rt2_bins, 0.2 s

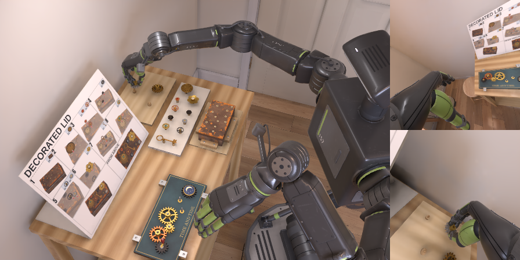R 638 -466 87, -1 0 -100, 86 -51 -1, 10, tips 13 30 125, 24 53 125, 6 57 125, -10 42 57, -22 41 52. L 459 227 326, 0 0 -100, -100 -8 0, 96, tips 15 12 123, 21 -106 124, 4 -106 125, -13 -107 122, -28 -104 102. Base. Camera 594 633 1148, -10 -62 -78, -99 15 1

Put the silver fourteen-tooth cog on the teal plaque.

0 115 155 136 128 128 138 255 128 128 128 128 128 128 128 128 128 128 128 128 128 128 128 128 128 128 128 128 128 0 128 128 128 128 128 128 128 128 128 128 128 128 128 128 128 128 128 128
